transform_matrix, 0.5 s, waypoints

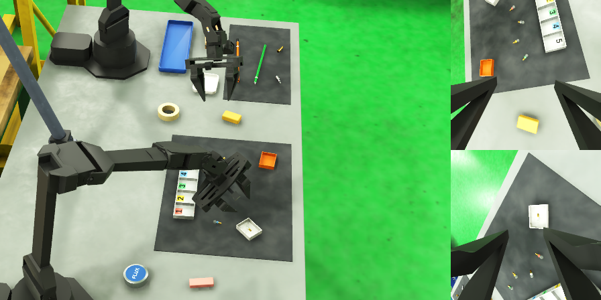R 462 -191 113, 47 20 -86, -63 -60 -49, 40. L 385 151 143, 16 -51 -85, -94 20 -29, 66. Camera 423 -1383 1404, 0 73 -69, 100 6 6
right matrix: 0.615 -0.632 0.472 0.462 -0.773 -0.601 0.203 -0.191 0.155 -0.490 -0.858 0.113; gripper: 0.040
left matrix: -0.312 -0.937 0.156 0.385 -0.840 0.195 -0.506 0.151 0.444 -0.289 -0.848 0.143; gripper: 0.066

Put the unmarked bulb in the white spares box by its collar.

right matrix: 0.614 -0.627 0.479 0.461 -0.774 -0.599 0.208 -0.191 0.156 -0.498 -0.853 0.116
